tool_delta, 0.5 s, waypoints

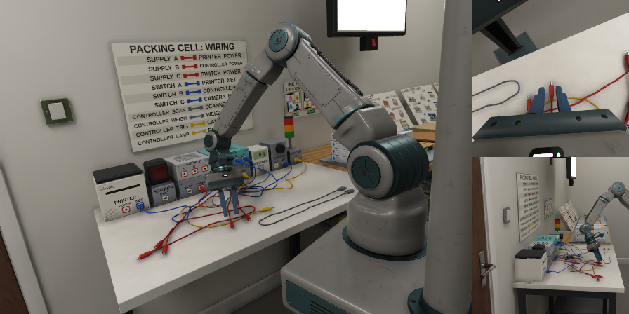R -54 366 773, 10 88 -45, -98 0 -22, 22. Base. Camera 415, -3 25 97, 99 10 0

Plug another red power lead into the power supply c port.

R483502532497500506500 B500500500
